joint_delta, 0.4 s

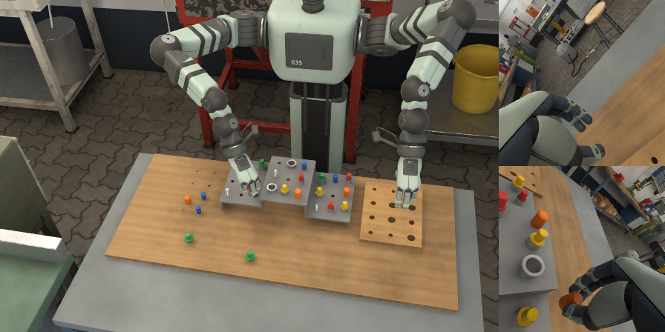R joints 107 39 66 104 40 6 -66, 536 -100 974, 0 0 -100, 76 65 0, 11, tips 13 27 105, 20 51 106, 5 50 105, -8 34 50. L joints 142 37 23 102 34 -1 -28, 572 301 1053, 0 -1 -100, -100 -9 0, 26, tips 12 -19 104, 20 -58 105, 5 -59 105, -8 -34 55. Torso joints 773. Base. Camera 1514 213 2103, -67 -21 -71, -23 97 -7

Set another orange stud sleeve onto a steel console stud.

R571462530679612608771489t501507498i499497499m500496498r500501499 L500500500499500499500501t500500500i500499500m500501500r500500500 T499 B500500500
